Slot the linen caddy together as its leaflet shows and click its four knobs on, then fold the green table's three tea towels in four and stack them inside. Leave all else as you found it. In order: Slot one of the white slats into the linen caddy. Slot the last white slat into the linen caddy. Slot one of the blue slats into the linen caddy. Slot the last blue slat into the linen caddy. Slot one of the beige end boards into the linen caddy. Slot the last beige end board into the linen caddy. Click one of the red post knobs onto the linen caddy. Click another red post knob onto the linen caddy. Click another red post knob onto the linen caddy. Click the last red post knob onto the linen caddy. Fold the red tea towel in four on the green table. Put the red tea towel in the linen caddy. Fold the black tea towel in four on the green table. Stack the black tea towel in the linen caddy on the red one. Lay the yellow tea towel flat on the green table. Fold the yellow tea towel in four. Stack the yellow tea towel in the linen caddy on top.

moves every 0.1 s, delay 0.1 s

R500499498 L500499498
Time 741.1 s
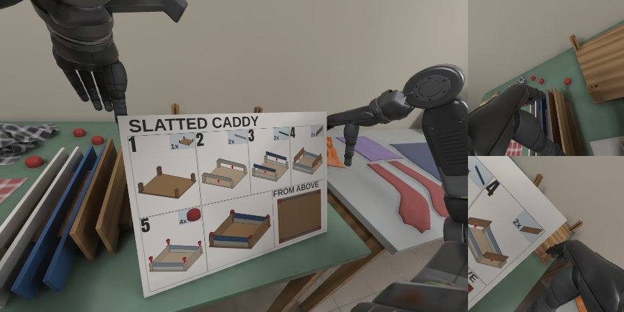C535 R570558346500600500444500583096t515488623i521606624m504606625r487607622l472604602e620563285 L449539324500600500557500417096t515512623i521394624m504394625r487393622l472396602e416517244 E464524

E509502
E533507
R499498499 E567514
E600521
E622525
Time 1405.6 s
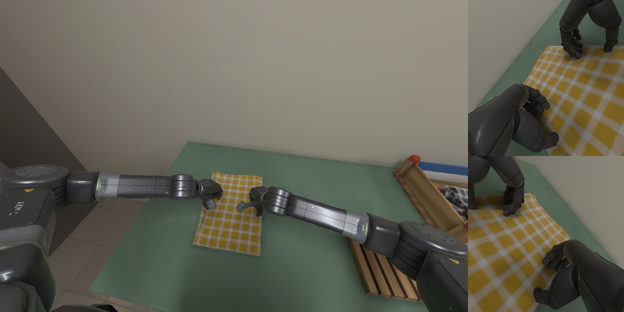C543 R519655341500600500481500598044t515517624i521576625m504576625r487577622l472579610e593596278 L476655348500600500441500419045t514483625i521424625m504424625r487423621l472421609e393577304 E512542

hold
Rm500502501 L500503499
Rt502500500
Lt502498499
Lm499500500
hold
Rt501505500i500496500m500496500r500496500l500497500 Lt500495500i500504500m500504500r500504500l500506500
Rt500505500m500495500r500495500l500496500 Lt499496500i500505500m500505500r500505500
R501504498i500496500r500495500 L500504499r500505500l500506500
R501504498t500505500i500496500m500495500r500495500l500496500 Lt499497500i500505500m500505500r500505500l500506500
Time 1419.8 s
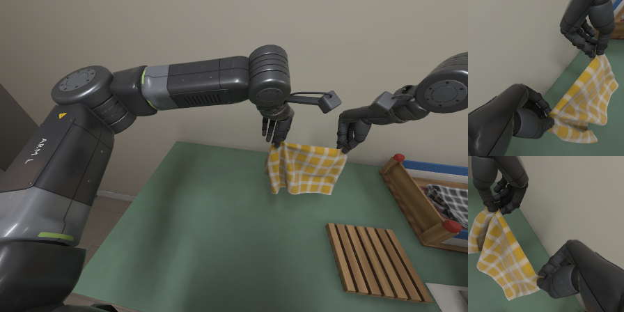C543 R571574336501600498472502596000t515535625i519549625m504546625r487547622l472550609e620526249 L528574341499600499449499414000t517458624i521440624m504449627r487450622l472449609e434536322 E512542

B507456496
B507452496
B508449495
B509446495
B509443495
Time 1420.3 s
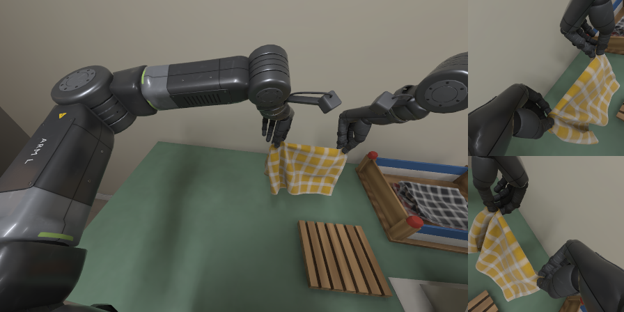C543 R571574336501600498472502596000t515535625i519549625m504546625r487547622l472550609e619526249 L528574341500600499449499414000t517458624i521440624m504449627r487450622l472449609e433536322 E512542

B509442495
B509440495
B509439495
B509436494
B510436494
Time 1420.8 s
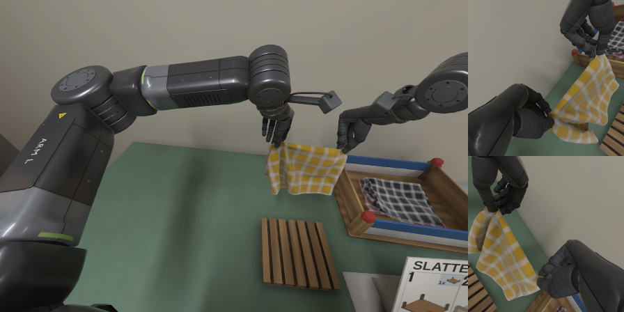C543 R571574336501600498472502596000t515535625i519549625m504546625r487547622l472550609e618526249 L528574341499600499449499414000t517458624i521440624m504449627r487450622l472449609e432536322 E512542

B510437494
B510436494
B510436495
B510437495
B509440495
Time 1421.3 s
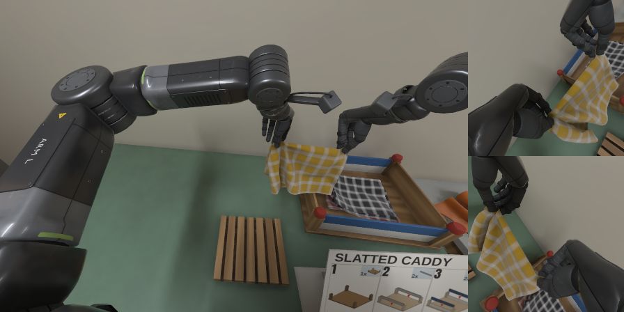C543 R571574336501600498472502596000t515535625i519549625m504546625r487547622l472550609e621526249 L528574341499600499449499414000t517458624i521440624m504449627r487450622l472449609e436536322 E512542

B509440495
B509443495
B508446495
B508449495
B507451496
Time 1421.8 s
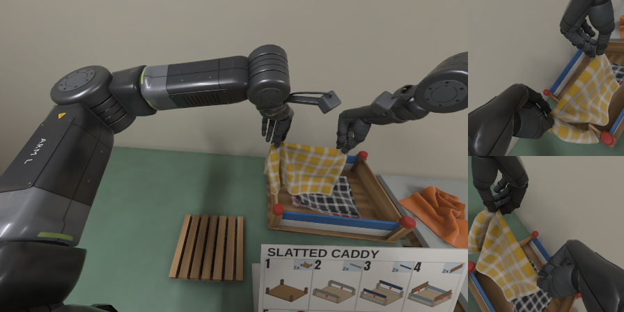C543 R570574336501600498472502596000t515535625i519549625m504546625r487547622l472550609e621526249 L527574341499600499449499414000t517458624i521440624m504449627r487450622l472449609e435536322 E512542

B507455496
B506458496
B506462496
B505467497
B505471498
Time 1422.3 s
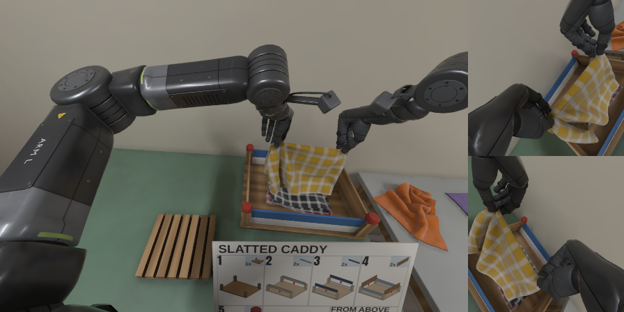C543 R570574336501600498472502596000t515535625i519549625m504546625r487547622l472550609e619526249 L527574341499600499449499414000t517458624i521440624m504449627r487450622l472449609e433536322 E512542

B504476498
B503481498
B502486499
B501491500
hold
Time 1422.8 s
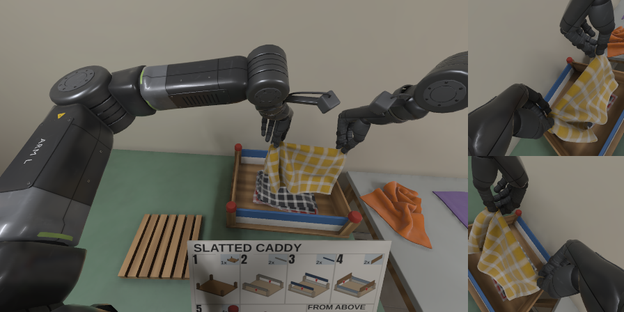C543 R570574336501600498472502596000t515535625i519549625m504546625r487547622l472550609e620526249 L527574341499600499449499414000t517458624i521440624m504449627r487450622l472449609e434536322 E512542

hold
hold
hold
hold
hold
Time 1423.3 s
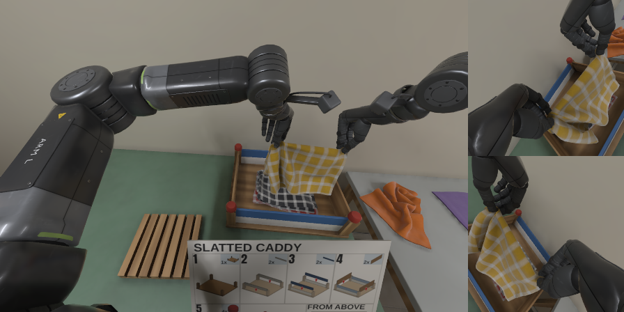C543 R571574336501600498472502596000t515535625i519549625m504546625r487547622l472550609e622526249 L527574341499600499449499414000t517458624i521440624m504449627r487450622l472449609e436536322 E512542

hold
hold
hold
hold
hold
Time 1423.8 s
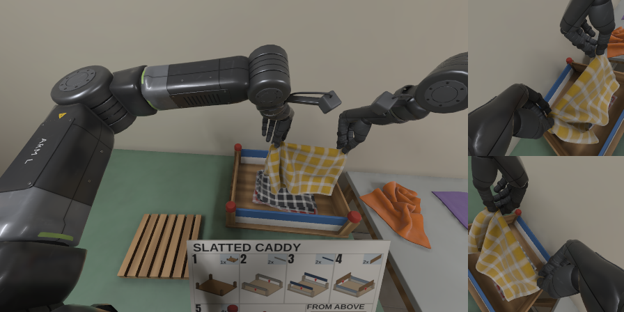C543 R570574336501600498472502596000t515535625i519549625m504546625r487547622l472550609e621526249 L527574341499600499449499414000t517458624i521440624m504449627r487450622l472449609e436536322 E512542

E498501
E484505
E457512
E431519
E420521
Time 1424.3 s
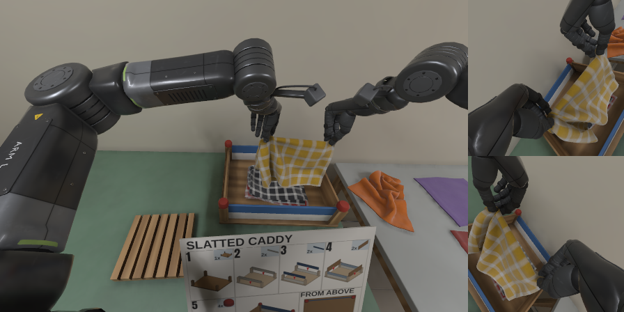C545 R559573344501600499462502593000t515535625i519549625m504546625r487547622l472550609e618525261 L516573344499600499458499409000t517458624i521440624m504449627r487450622l472449609e426535316 E506544

E431518
hold
hold
hold
hold
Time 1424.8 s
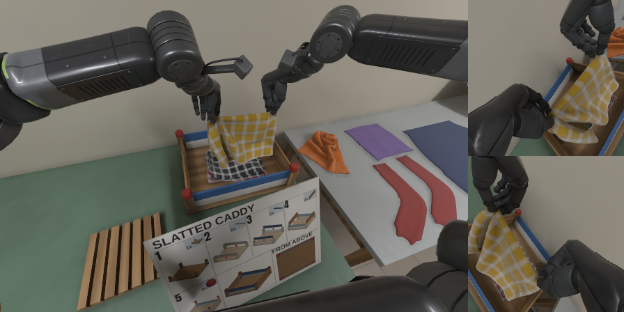C549 R525572357501600499438502579000t515535625i519549625m504546625r487547622l472550609e604523294 L483571345500600499484499401000t517458624i521440624m504449627r487450622l472449609e405533294 E490548

hold
hold
hold
R499501499 L498501499
R498504499 L498504499
R497508499 L497508500
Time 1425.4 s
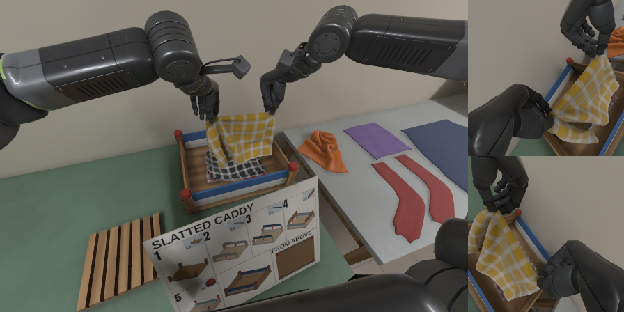C549 R524572357501600499438502578000t515535625i519549625m504546625r487547622l472550609e604524295 L482572345500600499485499401000t517458624i521440624m504449627r487450622l472449609e404533293 E490548

R496511499 L496511500
R495513500 L495513500
R495514500501501501500 L495514500501501500500
R495514499 L495515500
R496514498 L495515499
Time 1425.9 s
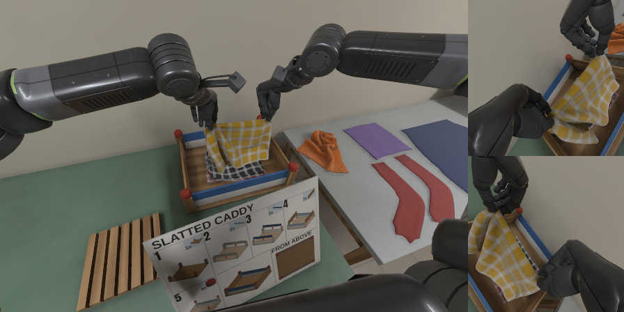C549 R522578358501600499438501579000t515535625i519549625m504546625r487547622l472550609e603526297 L480578346500600499485499401000t517458624i521440624m504449627r487450622l472449609e402537293 E490548

R496515498 L496515499
R496515498 L496515499
R496515498501500500500e497501503 L496514498
R496515498 L495515497
R495514497 L495515497
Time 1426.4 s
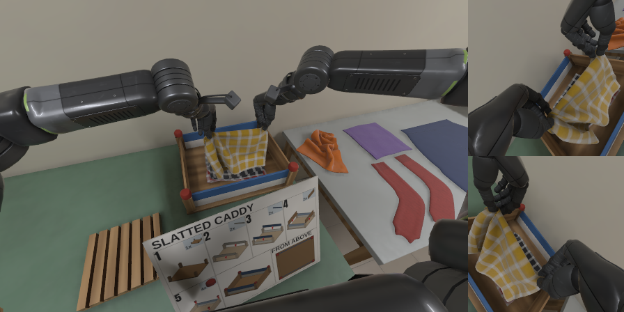C549 R520588358500600500438500579000t515535625i519549625m504546625r487547622l472550609e602528299 L478587346500600500484500401000t517458624i521440624m504449627r487450622l472449609e400542293 E490548

R496514497 L495515497
R496514497 L496515497e495506498
R496515497 L496515497e495506498
R496515497 L496515497e495507498
R497515496 L497514497
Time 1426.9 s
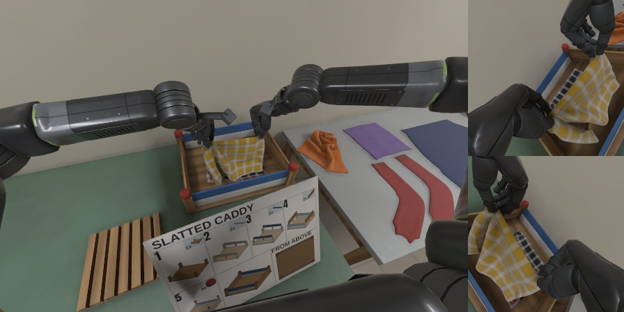C549 R518596357500600500438500579000t515535625i519549625m504546625r487547622l472550609e601530301 L477596345500600500484500401000t517458624i521440624m504449627r487450622l472449609e398546292 E490548

R499515495 L499515496
R501513494 L501514494
R504511492 L504511491
R507508489 L506508489
R508505488 L508506488
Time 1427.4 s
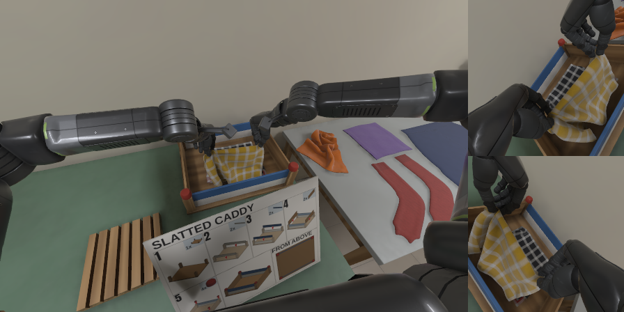C549 R519603354500600500438500579000t515535625i519549625m504546625r487547622l472550609e602533301 L477603342500600500484500401000t517458624i521440624m504449627r487450622l472449609e398550292 E490548

R508504489 L508504488
R506502492 L506502491
R504501494 L503501494
R501500496
L500500498
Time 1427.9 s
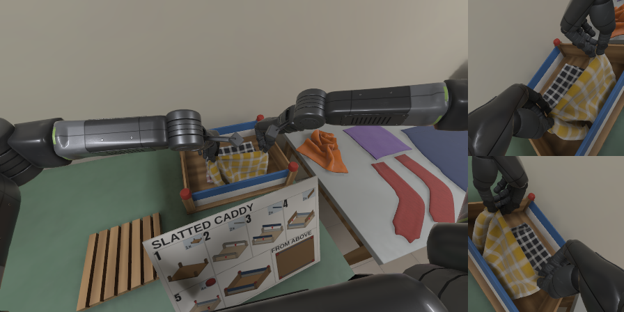C549 R522605350500600500438500579000t515535625i519549625m504546625r487547622l472550609e606535298 L480605339500600500484500401000t517458624i521440624m504449627r487450622l472449609e399552294 E490548

hold
hold
L499498499
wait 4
R500499498 L500499498
R502499497499500500500 L501499497
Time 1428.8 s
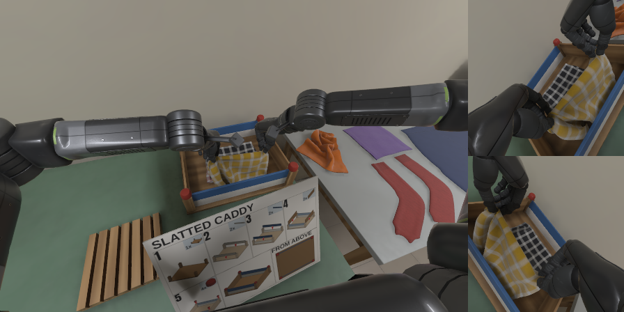C549 R522606350500600500438500579000t515535625i519549625m504546625r487547622l472550609e606535298 L481606338500600500484500401000t517458624i521440624m504449627r487450622l472449609e400552294 E490548

R503499496 L503499495499500499500
R504499495499501500500 L504499494498500499500
R504500494498500499500 L504500494498500499500
R504500494497500499500 L504501495498500499500
R504501497e501497498 L504502497498500499500
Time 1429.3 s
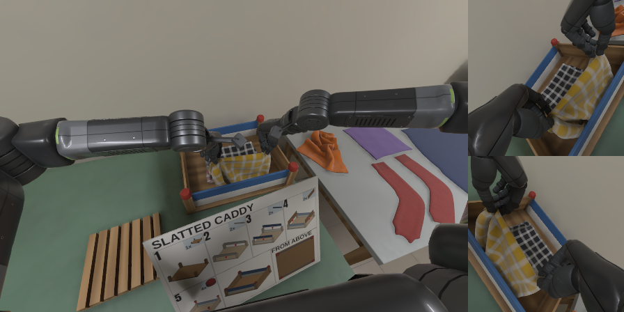C549 R524606348501600498439502579000t515535625i519549625m504546625r487547622l472550609e607536297 L483606337501600498484498401000t517458624i521440624m504449627r487450622l472449609e401552294 E490548

R504503498498500499500 L504503498498500500500
R503505499 L503505499
R502506499 L502506499
R501506499 L501506499
R501504499 L500505499e502500501
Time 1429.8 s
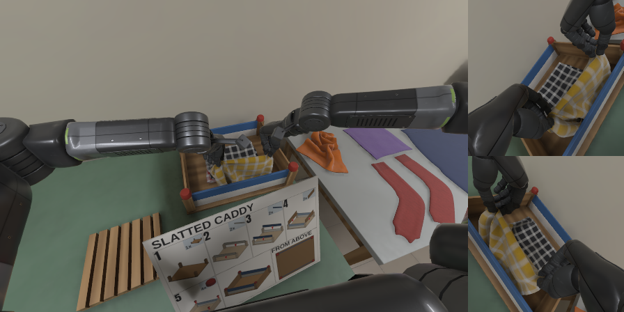C549 R526608348502600495439505579000t515535625i519549625m504546625r487547622l472550609e608536296 L485608336501600495484495401000t517458624i521440624m504449627r487450622l472449609e403554295 E490548

R500503499 L500504499
R500502499 L500502499
hold
hold
hold
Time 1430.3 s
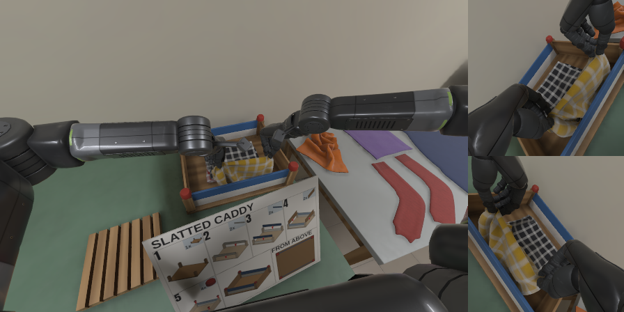C549 R527610348502600495439505579000t515535625i519549625m504546625r487547622l472550609e608537296 L485610336501600495484495401000t517458624i521440624m504449627r487450622l472449609e403554296 E490548

hold
R499497498 L499497499
R499495498 L499494499
R500491498 L499491498
R500489499 L499489498
R499487499 L500487498
R499486498 L500486499
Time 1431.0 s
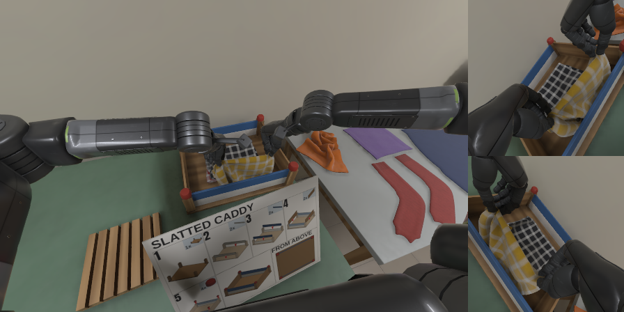C549 R527607348502600495439505579000t515535625i519549625m504546625r487547622l472550609e608536296 L485607336501600495484495401000t517458624i521440624m504449627r487450622l472449609e403552296 E490548

R500485498 L500486498
R500485498 L500486498
R500486499e500493498 L500487498
R499488498e500493498 L499488499
R499491499 L499490499
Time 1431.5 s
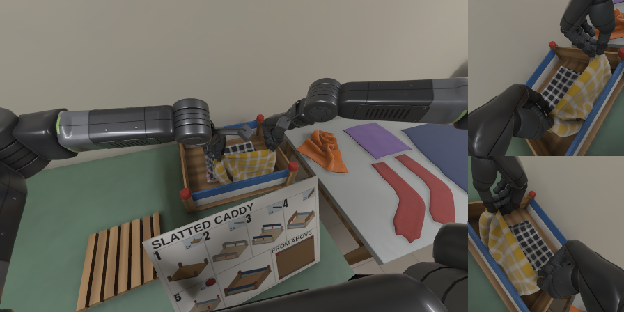C549 R527601347502600495439505579000t515535625i519549625m504546625r487547622l472550609e609534294 L486601336501600495484495401000t517458624i521440624m504449627r487450622l472449609e403549296 E490548

R499494498 L499493499
hold
hold
hold
hold
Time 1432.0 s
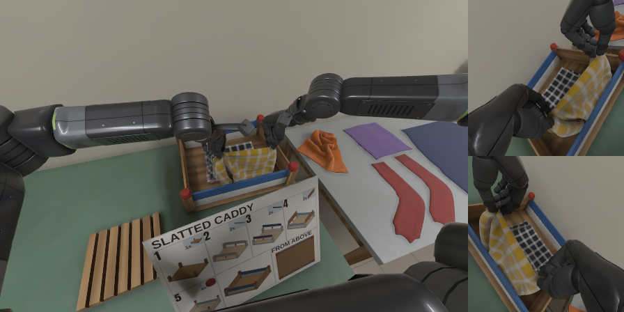C549 R527598347502600495439505579000t515535625i519549625m504546625r487547622l472550609e609532294 L486598336501600495484495401000t517458624i521440624m504449627r487450622l472449609e403548296 E490548

hold
hold
hold
hold
hold
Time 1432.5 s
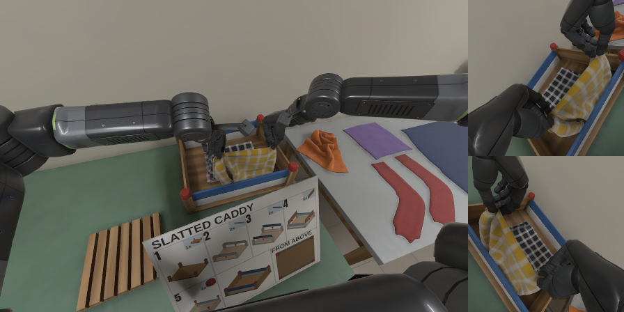C549 R527598347502600495439505579000t515535625i519549625m504546625r487547622l472550609e609532294 L486598336501600495484495401000t517458624i521440624m504449627r487450622l472449609e403548295 E490548

hold
hold
hold
R499501499 L499501499
R499504500 L499504499
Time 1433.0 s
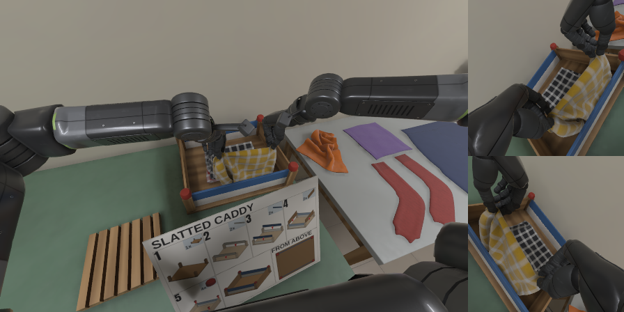C549 R527598347502600495439505579000t515535625i519549625m504546625r487547622l472550609e609532294 L486598336501600495484495401000t517458624i521440624m504449627r487450622l472449609e403548295 E490548

R499507501 L498508501
R498510502 L497510502
R497511504 L496511505
R496510507 L496510507500500499500
R495507511 L495507510
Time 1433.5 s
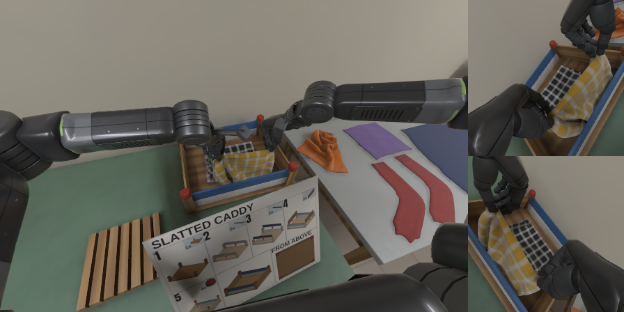C549 R527603349502600495439505579000t515535625i519549625m504546625r487547622l472550609e608534295 L485603337501600495484495401000t517458624i521440624m504449627r487450622l472449609e403550296 E490548

R495503513500500500500 L494504513e501501500
R494501513 L494502514499500500500e500498500
R494501513499500500500 L495501514
R495502513 L495501513
R495502514 L495502512500500499500
